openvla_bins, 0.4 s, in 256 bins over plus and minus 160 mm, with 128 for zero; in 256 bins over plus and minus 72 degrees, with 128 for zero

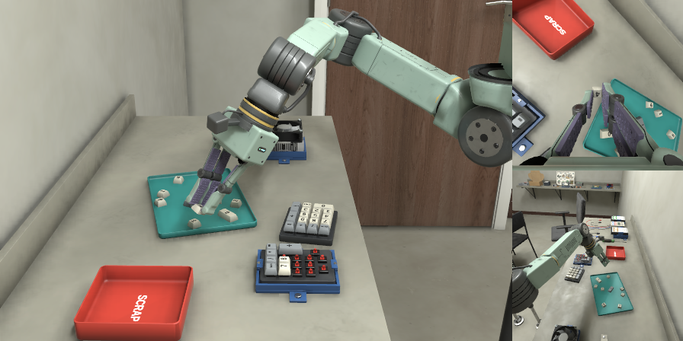R -79 47 965, -51 84 20, -62 -52 58, 14. Base. Camera 498, -1 -92 -39

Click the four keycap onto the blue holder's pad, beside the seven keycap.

159 138 103 156 73 114 21 128 128 128
